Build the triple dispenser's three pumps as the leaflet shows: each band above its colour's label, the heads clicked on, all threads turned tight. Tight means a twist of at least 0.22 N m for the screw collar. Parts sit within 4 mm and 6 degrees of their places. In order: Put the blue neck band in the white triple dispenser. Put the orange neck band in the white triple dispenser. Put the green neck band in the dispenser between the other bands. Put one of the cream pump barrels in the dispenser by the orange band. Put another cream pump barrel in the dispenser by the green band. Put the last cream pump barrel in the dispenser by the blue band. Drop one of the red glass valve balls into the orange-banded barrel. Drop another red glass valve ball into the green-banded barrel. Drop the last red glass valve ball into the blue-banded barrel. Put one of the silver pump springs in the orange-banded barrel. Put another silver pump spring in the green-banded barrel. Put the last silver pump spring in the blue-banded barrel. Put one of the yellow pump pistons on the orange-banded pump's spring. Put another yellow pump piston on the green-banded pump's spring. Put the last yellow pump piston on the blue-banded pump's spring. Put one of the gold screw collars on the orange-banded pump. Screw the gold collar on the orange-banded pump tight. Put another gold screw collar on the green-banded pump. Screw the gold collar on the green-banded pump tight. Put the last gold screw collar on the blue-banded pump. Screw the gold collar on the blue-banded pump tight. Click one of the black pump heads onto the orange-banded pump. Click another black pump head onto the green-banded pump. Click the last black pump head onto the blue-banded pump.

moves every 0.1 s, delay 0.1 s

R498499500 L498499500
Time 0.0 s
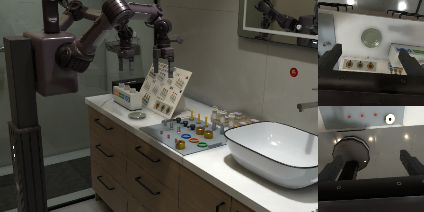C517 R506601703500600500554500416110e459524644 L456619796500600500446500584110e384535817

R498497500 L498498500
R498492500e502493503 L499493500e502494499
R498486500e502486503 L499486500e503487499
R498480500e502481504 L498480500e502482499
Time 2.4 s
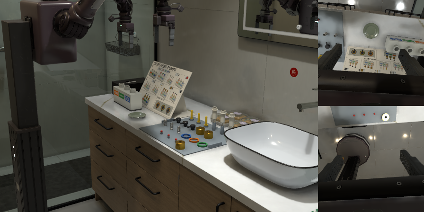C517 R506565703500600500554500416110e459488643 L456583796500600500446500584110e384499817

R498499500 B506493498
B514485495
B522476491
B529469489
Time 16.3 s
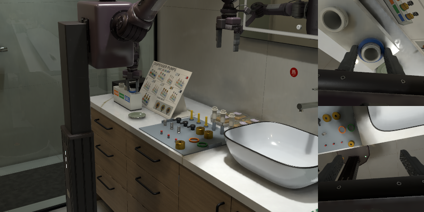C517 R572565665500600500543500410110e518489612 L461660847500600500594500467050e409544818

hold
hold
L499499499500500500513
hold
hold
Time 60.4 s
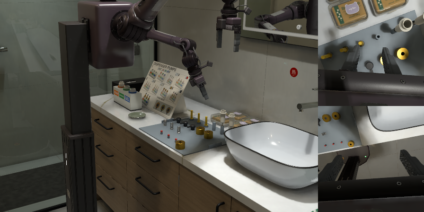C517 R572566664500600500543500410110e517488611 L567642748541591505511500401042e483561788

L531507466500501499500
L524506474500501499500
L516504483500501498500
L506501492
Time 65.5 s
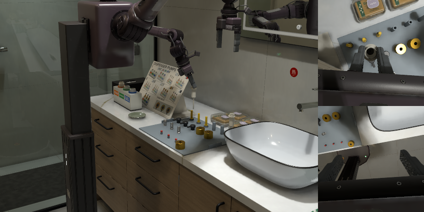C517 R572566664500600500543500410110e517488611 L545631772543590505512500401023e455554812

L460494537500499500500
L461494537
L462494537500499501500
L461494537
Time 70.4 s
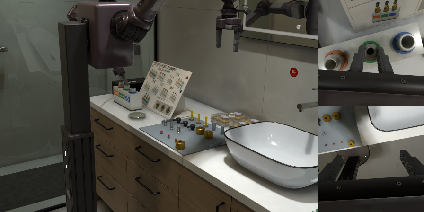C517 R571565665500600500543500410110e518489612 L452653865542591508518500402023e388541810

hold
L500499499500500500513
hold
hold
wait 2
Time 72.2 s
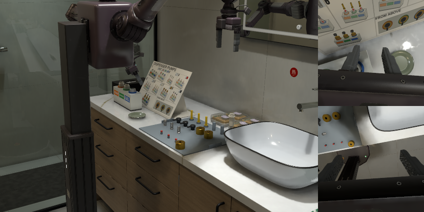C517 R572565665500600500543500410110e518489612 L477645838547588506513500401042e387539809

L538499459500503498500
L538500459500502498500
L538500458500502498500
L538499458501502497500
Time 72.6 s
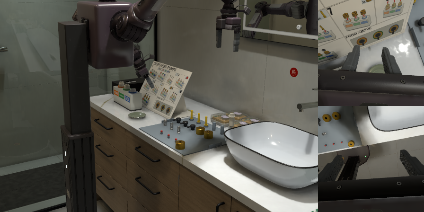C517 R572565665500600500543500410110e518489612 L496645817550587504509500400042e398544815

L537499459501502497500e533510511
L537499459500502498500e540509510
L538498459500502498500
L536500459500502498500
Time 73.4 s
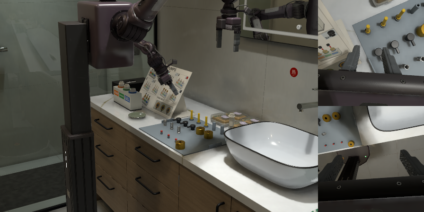C517 R572565665500600500543500410110e517489612 L530645781556583502503500400042e433555818

L537499459500502498500
L538498459500502498500
L537499459500502498500
L536500459501503498500
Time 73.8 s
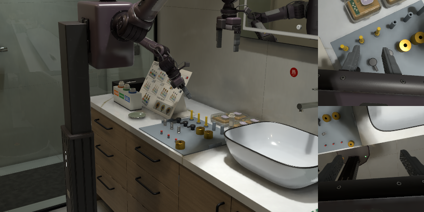C517 R572565665500600500543500410110e517489612 L547645763558581500500500400042e453560811

L537499460500502497500
L537499460500502497500
L536499460500502498500
L536499459500502498500
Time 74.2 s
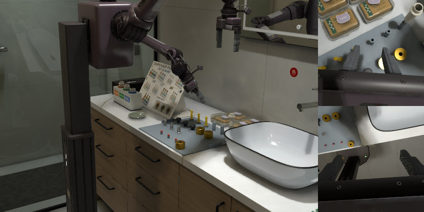C517 R572565664500600500543500410110e517489612 L564646744561579498497500400042e471565799

L536499459500502498500
L536498460500502497500
L535498462500502497500
L530499468500502498500
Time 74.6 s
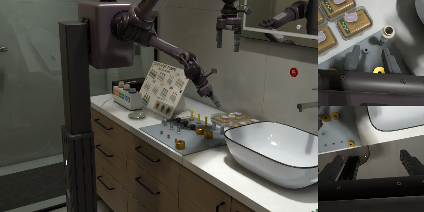C517 R572566664500600500543500410110e517489611 L581646726563577496494500400042e485568781

L521499477
L511499487499501499500
L503498496
hold
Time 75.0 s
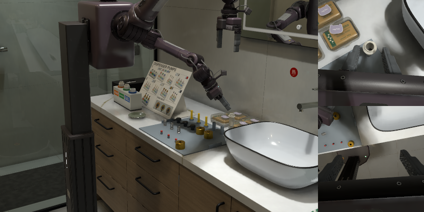C517 R572566664500600500543500410110e517488612 L587646719564577495492500400042e489569773

L498499501
hold
L503503499
L510508499
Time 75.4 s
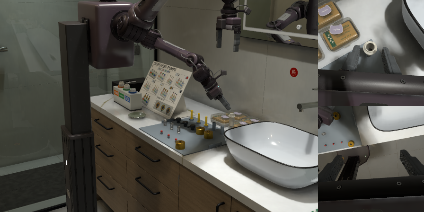C517 R572565664500600500543500410110e517489612 L588646719564577495492500400042e489569772

L512512500
L507515501
L502514501500500499477
L499509501
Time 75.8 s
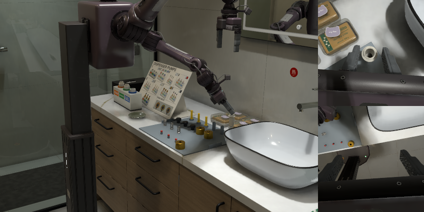C517 R572566664500600500543500410110e517489612 L592653718564577495492500400042e490571766

L497505501
hold
hold
hold
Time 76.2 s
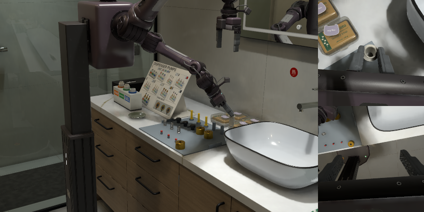C517 R572565664500600500543500410110e517488612 L592654719564576495492500400023e490572766

hold
hold
L499498501500500500495
hold
L498499500
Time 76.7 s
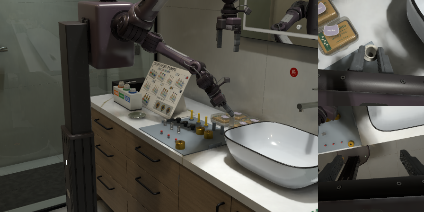C517 R572566664500600500543500410110e517488612 L592654719564576495492500400023e490572766

L498499500
hold
hold
L498499501
hold
L497498501
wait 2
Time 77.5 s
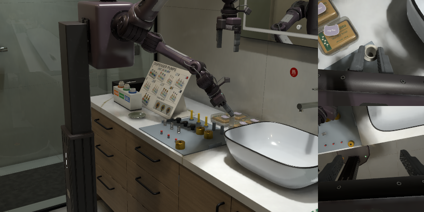C517 R572566664500600500543500410110e517488612 L592654719564576495492500400023e490572766

L499488501
L499477501
L498469501
L497467502
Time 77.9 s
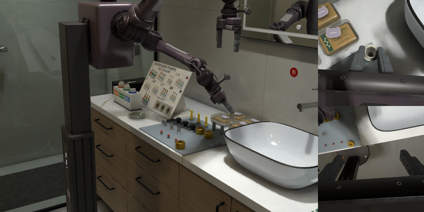C517 R572566664500600500543500410110e517489612 L592648719564576495492500400023e490568769

L491470507
L484475514
L473484526
L464491535
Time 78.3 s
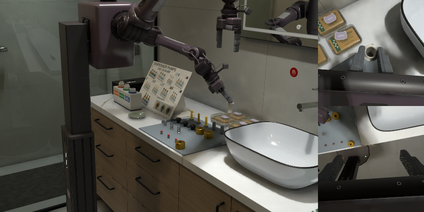C517 R572566664500600500543500410110e517489612 L589637722564576495492500400023e489565777

L459495539e471492543
L458495539
L458495539
L458495538
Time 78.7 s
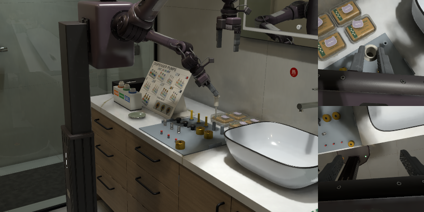C517 R572565665500600500543500410110e517488611 L570633741565576495492500400023e471560801

L459495538
L459496539
L458496540
L459495539
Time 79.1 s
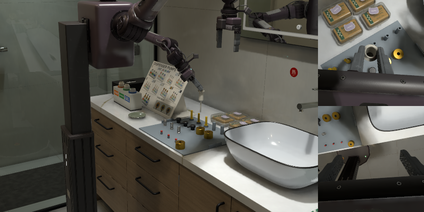C517 R572566664500600500543500410110e517489611 L552631758564576495492500400023e450556814

L459495538
L459495538
L459495538
L459495538
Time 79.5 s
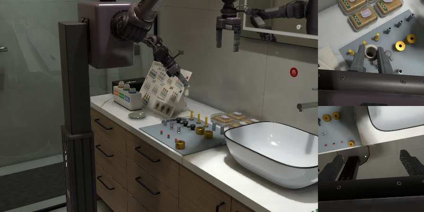C517 R572565665500600500543500410110e517489612 L535629775564576495492500400023e425551819

L460494538
L460494539
L460495539
L459495538
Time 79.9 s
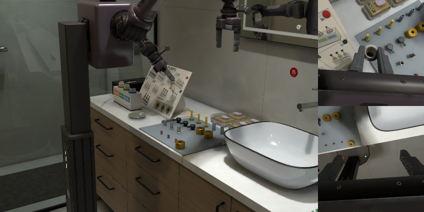C517 R571565665500600500543500410110e517489612 L517626793564576495492500400023e401545816

L459495537
L460494538e463489483
L460494538e468493481
L460495538
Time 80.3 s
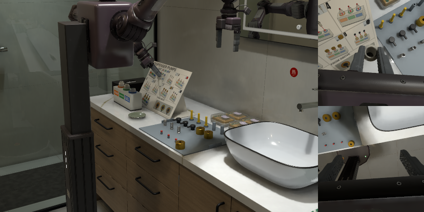C517 R571565665500600500543500410110e517489612 L499624810564576495492500400023e384539807

L460495537
L460494537
L460494537e484496486
L460494538
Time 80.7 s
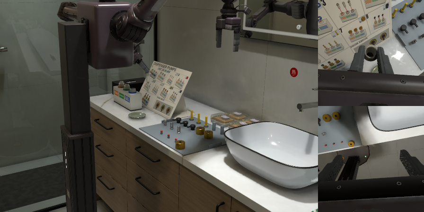C517 R571565665500600500543500410110e517489612 L482622828564576495492500400023e374536800

L461495537
L462495534
L470495526
L480496518
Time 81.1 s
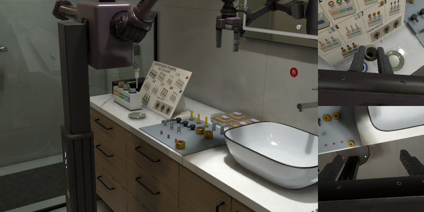C517 R571565665500600500543500410110e518489612 L467620842564576494492500400023e372534797

L490498508
L497499501
hold
hold
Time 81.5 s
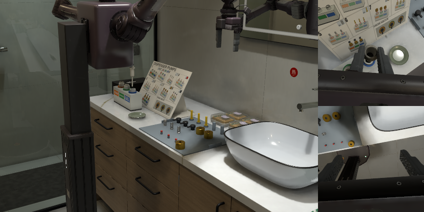C517 R571565665500600500543500410110e518489612 L461619848564576495492500400023e371533797

hold
hold
L500499498
L501500497
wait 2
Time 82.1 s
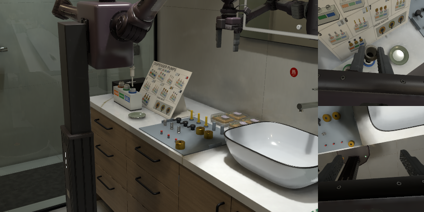C517 R571565665500600500543500410110e518489612 L462620848564576495492500400023e372533797

hold
L500509498
L500520498e506508507
L500529499
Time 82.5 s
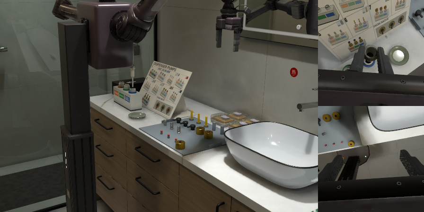C517 R571565665500600500543500410110e518489612 L462623847564576494492499400023e373534798

L500532500
L499530499
L499524498
L499517498
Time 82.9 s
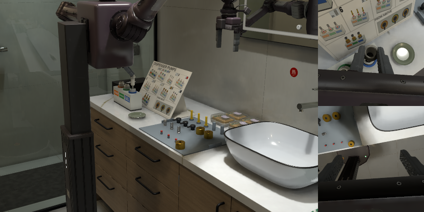C517 R571565665500600500543500410110e518489612 L462635847564576494492499400023e376537802

L499511498
L499512499
L499516499
L500520499
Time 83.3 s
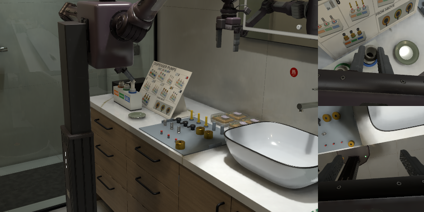C517 R571565665500600500543500410110e518489612 L462642847564576495492500400023e379538805

L500520499
L499516498
L499511498
L499505498
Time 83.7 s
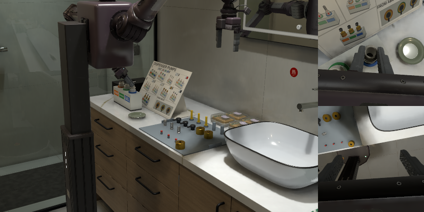C517 R572565665500600500543500410110e518489612 L462651847564576494492499400023e385541808

hold
hold
hold
L500501498500500501513
hold
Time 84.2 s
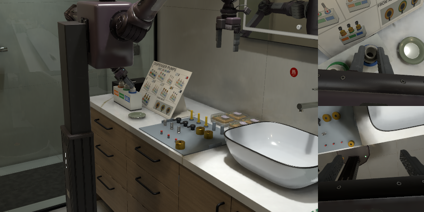C517 R571565665500600500543500410110e518489612 L462652847565576495492500400023e385541809

hold
hold
L500497499
L499488498
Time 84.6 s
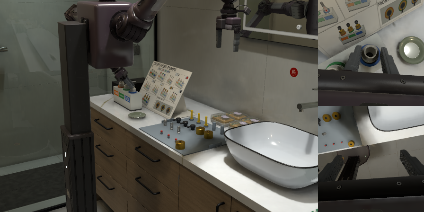C517 R572565665500600500543500410110e518489612 L462653847564577495492500400036e385541809

L500480496501500501494
L503483488501500504500e488497492
L508491477500500506500e492500494
L513501466500500507500
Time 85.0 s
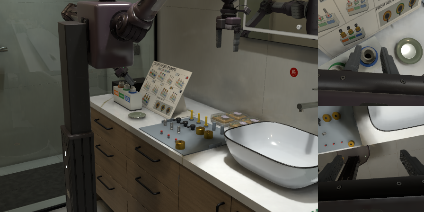C517 R571565665500600500543500410110e518489612 L463646844561579496492500400036e380539805

L516509457500500507500
L518512453501500507500
L517512452501500508500
L517511451500500508500
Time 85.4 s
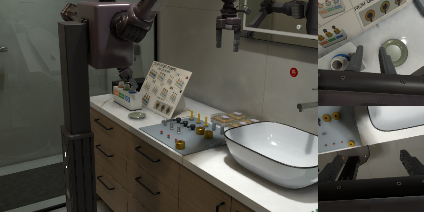C517 R572565665500600500543500410110e518489612 L470651825552585496493500400030e383539807

L517512451500500508500
L517512453501500508500
L517512453501500508500
L518511452500500508500
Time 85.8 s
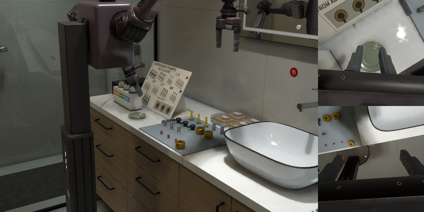C517 R571565665500600500543500410110e518489612 L478656804541591497493500400030e394544813

L518511452500501508500e546516516
L517512452501501508500
L517511453501500508500
L517511452500500508500
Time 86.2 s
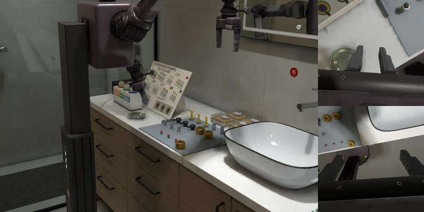C517 R572565665500600500543500410110e518488612 L486662783529596498492500400030e416552818

L517511453500500508500
L517511453501500508500
L517512452501500508500e568522483
L517511452500500508500
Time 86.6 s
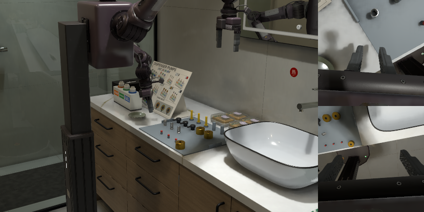C517 R572565665500600500543500410110e517488612 L492666765518598499492500400030e437560816

L517511453500500508500
L516510453501500508500
L515509456501500507500
L511507466500500505500
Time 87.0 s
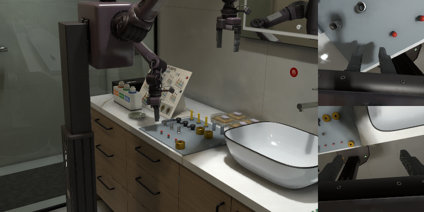C517 R572565664500600500543500410110e517489612 L500672744506600500492500400030e463570803

L506505477500500504500
L503502489
hold
hold
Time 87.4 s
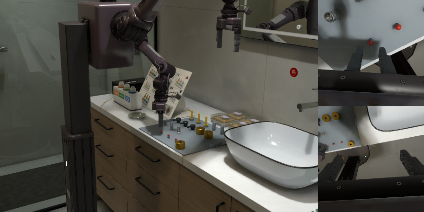C517 R572566664500600500543500410110e517489612 L504674733500600500492500400030e472574793

hold
hold
hold
L499500501
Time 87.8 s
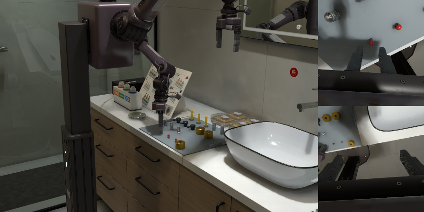C517 R572565664500600500543500410110e517489612 L504674733500600500492500400030e472574793

L498500502
L498500502
hold
hold
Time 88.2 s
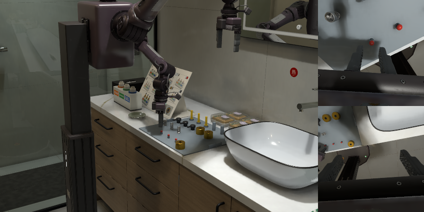C517 R572566664500600500543500410110e517489612 L504674733500600500492500400030e472574793

hold
L500507499
L501514499
L500515499
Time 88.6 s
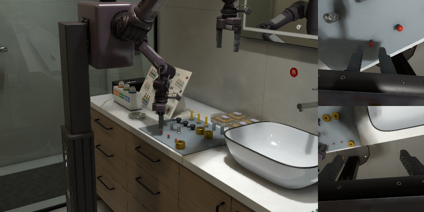C517 R572566664500600500543500410110e517489612 L504678733500600500492500400030e472576792

L500513500500500500480
L499510500
L498506500
L499503501
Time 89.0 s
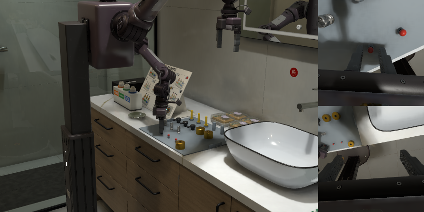C517 R572566664500600500543500410110e517489612 L504682733499600500492500400030e472577790

hold
hold
L499499500500500499497
hold
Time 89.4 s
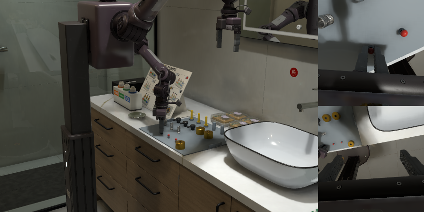C517 R572566664500600500543500410110e517489612 L504683733500600500492500400011e472578790

hold
L498489502
L496480506
L491479518
